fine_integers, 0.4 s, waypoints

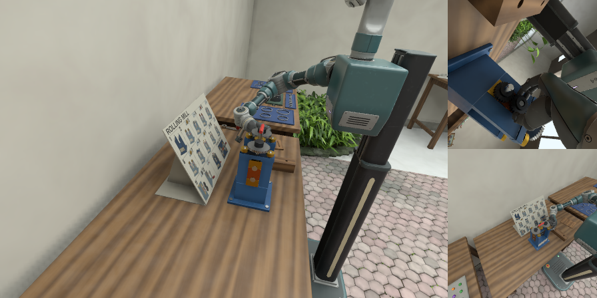R 323 70 917, -1 100 0, -99 -1 -17, 34, tips 15 22 124, 24 71 125, 6 71 125, -10 43 56, -22 42 51. Base. Camera 306 910 1362, 15 -86 -49, -97 -22 8
32263,7043,91712,-12888,10799,10882,3373,1525,2239,12433,2377,7138,12544,628,7085,12490,-1021,4253,5567,-2207,4222,5068,0,0,0

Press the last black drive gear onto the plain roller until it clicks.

32212,8294,91725,-12887,10792,10891,1896,1848,6110,10926,2123,4974,11931,567,5208,11794,-1056,4196,5598,-2147,4173,5113,-1,-17,-10
